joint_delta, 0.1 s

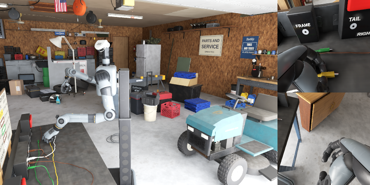R joints 16 57 -7 126 67 -100 49, 471 -256 1126, -41 21 -89, 91 -1 -42, 11, tips 17 27 107, 26 65 109, 6 44 75, -13 40 67. L joints -17 18 -4 110 11 -54 56, 476 323 878, 18 -42 -89, -77 -62 14, 0, tips 18 -33 107, 25 -56 108, 6 -44 73, -13 -41 65. Torso joints 803. Base. Camera -85 1728 1597, -9 -97 -24, -100 9 1

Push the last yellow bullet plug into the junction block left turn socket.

R501500499500500500500500t499500500m500500500r500500500 L500500500498501501500500t501491496i499508495m500500497r500500497 B500500500
